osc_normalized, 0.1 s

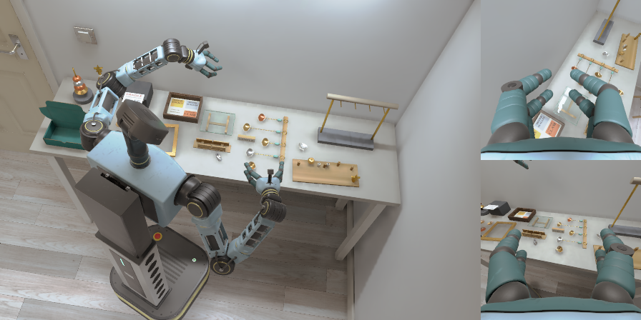R 333 -331 272, 76 56 -34, 59 -81 0, 112, tips 19 -66 131, 19 66 131, -19 66 131, -19 -66 131. L 614 75 327, 62 -47 -63, -61 -79 0, 26, tips 19 21 131, 19 -21 131, -19 -21 131, -19 21 131. Base. Camera -443 -609 1608, 48 23 -85, 53 -85 6

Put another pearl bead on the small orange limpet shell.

[-0.002, -0.002, 0.000, 0.000, 0.000, 0.000, -1.00, 0.000, 0.000, 0.000, 0.000, 0.000, 0.000, 0.000, 0.000, 0.000, 0.000, 0.000, 0.000, -0.002, -0.002, 0.001, 0.000, 0.000, 0.000, 0.54, 0.000, 0.000, 0.000, 0.000, 0.000, 0.000, 0.000, 0.000, 0.000, 0.000, 0.000, 0.000, 0.066, -0.181, -0.062]
